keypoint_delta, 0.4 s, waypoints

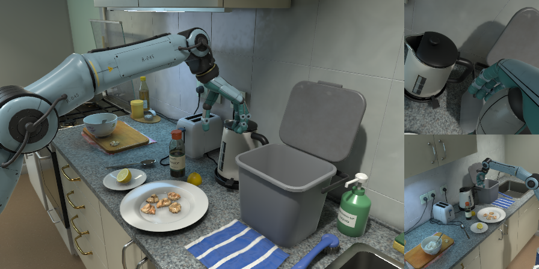R 60 330 881, -11 99 -2, 95 11 29, 76, tips 18 9 148, 25 102 149, 5 103 149, -15 103 145, -33 106 130. Camera 599, 0 38 93, 100 0 0

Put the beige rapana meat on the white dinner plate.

R366506613514504471494499532t500500500i500500500m500500500r500500500l500500500
